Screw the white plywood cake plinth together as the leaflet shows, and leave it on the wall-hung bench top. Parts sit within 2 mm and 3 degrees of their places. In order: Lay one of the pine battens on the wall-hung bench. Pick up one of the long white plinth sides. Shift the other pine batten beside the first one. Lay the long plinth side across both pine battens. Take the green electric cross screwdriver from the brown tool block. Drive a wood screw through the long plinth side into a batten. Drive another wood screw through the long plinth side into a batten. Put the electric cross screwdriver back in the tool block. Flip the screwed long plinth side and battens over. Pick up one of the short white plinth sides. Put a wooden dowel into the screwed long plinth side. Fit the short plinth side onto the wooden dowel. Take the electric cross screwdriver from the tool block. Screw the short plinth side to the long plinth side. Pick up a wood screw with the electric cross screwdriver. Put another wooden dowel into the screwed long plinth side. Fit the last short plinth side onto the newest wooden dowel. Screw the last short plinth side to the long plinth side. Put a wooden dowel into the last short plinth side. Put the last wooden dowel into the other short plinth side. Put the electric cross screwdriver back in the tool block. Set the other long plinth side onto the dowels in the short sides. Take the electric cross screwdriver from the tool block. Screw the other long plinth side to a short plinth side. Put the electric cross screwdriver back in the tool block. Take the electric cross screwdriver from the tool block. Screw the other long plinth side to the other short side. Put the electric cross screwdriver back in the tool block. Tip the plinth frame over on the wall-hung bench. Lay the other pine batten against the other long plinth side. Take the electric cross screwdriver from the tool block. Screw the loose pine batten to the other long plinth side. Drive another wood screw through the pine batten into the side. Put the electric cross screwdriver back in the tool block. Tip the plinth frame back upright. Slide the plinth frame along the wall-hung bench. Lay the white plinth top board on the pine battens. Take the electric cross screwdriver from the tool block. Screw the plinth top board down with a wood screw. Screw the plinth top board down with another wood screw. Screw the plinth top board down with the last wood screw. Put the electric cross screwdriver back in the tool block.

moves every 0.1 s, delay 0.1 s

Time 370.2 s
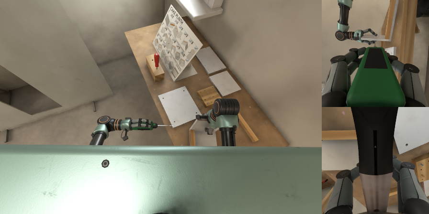C565 R560672304500600500502500600028t500477645i512523646m488522646e560627225 L484672303600501496499600500035t500526645i512473646m488474646e430627239

Ri500506500
hold
hold
Rm500501500
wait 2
R503495499500501500500 L498494499500500501500
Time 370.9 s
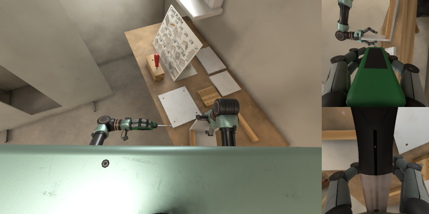C565 R560672304500600500502500600046t500468645i512531647m488531647e560627225 L484672303600501496499600500035t500526645i512473646m488474646e430627239

R509489498 L495489498500501502500
R523488497500502499500 L491483497499501504500
R536490496500503499500 L490478496499501504500
R544492496 L490475496499501505500
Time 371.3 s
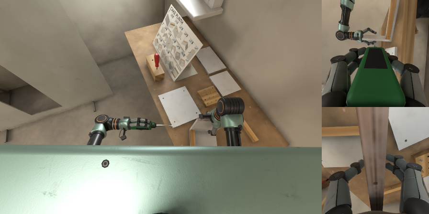C565 R567668303501600500504500600046t500468645i512531647m488531647e576625225 L482667303600505495495600499035t500526645i512473646m488474646e427627234

R548492497 L488474496499502505500
R549491498501500500500 L487473496498502505500
R549491501502500499500 L485471496498502505500
R535488513507500496500 L485470496499502506500
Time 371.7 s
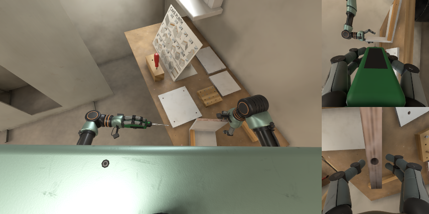C565 R584665302501600501505499600046t500468645i512531647m488531647e603613225 L477657302599511493489599497035t500526645i512473646m488474646e420625231

R518485528513500494500 L484469495499502506500
R500480538517499494500 L484470495498502505500
R488475541518497496500 L484470496498502505500
R480472542518496499500 L484469496498502505500
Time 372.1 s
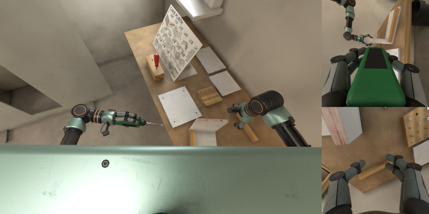C565 R593658316508598520504480598046t500468645i512531647m488531647e612607229 L470644300597521489479598495035t500526645i512473646m488474646e405619228

R475473538516496502500 L485471496499502505500
R472476534515497504500 L486472496499501506500
R472480530514497505500 L487474496499501505500
R479484526512499503500 L489478496499502504500
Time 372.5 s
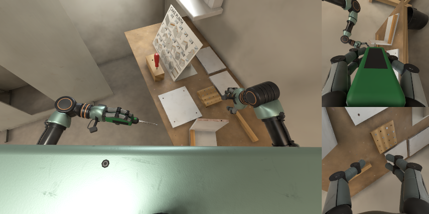C565 R582647332503591542500458591046t500468645i512531647m488531647e600617235 L464632298595529487470595493035t500526645i512473646m488474646e390609229

R488487524510501501500 L492481496499501503500
R497491519508501500500 L495485497499501502500
R503494513505501499500 L496490498
R504497506502501498500 L498494499500500501500
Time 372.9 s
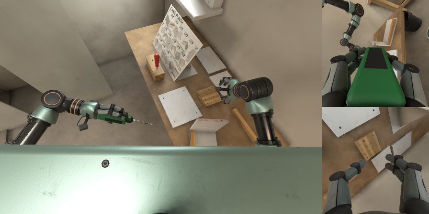C565 R578643342502585553501447585046t500468645i512531647m488531647e594621238 L461625297593532485466594493035t500526645i512473646m488474646e384603230

R502498501
hold
hold
hold
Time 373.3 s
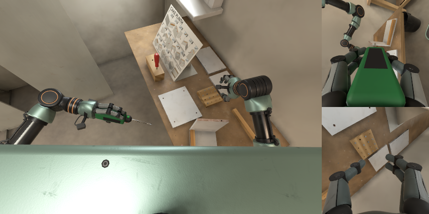C565 R579642344504584554501446584046t500468645i512531647m488531647e592621239 L460624297593533485466594492035t500526645i512473646m488474646e382601231

hold
R501500499 L501499499
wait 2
R501499499
B500500496
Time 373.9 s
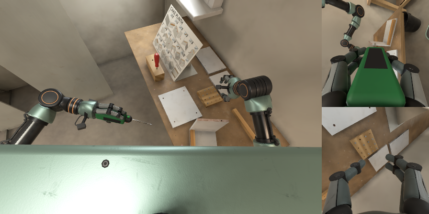C565 R579642344504584554501446584046t500468645i512531647m488531647e592621239 L460624297593533485466594492035t500526645i512473646m488474646e382602231

B499500487
B498500475
B497500463
B496500452
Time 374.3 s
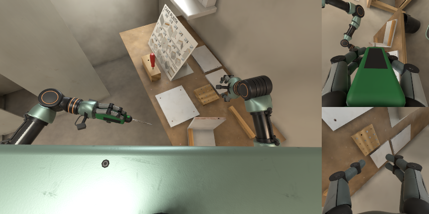C565 R579642344504584554501446584046t500468645i512531647m488531647e592621241 L460624297593533485466594492035t500526645i512473646m488474646e382602229

B495500444
B494501434
B494501428
B494501423
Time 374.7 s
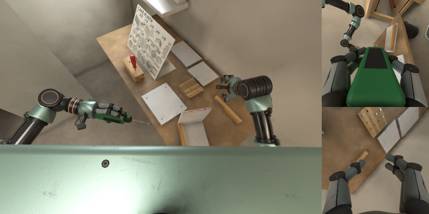C565 R579642344504584554501446584046t500468645i512531647m488531647e592621242 L460624297593533485466594492035t500526645i512473646m488474646e382602227

B494500422
B494500420
B494501422
B494501425
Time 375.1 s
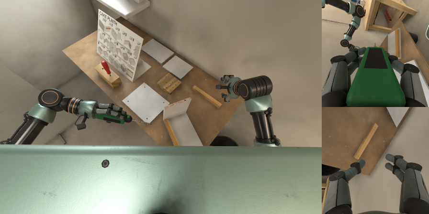C565 R579642344504584554501446584046t500468645i512531647m488531647e592621242 L460624297593533485466594492035t500526645i512473646m488474646e382602227

B494500432
B495500438
B496501446
B497501456
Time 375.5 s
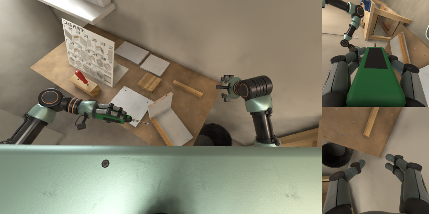C565 R579642344504584554501446584046t500468645i512531647m488531647e592621241 L460624298593533485466594492035t500526645i512473646m488474646e382602229

B497500468
L500499499 B498500479
hold
hold
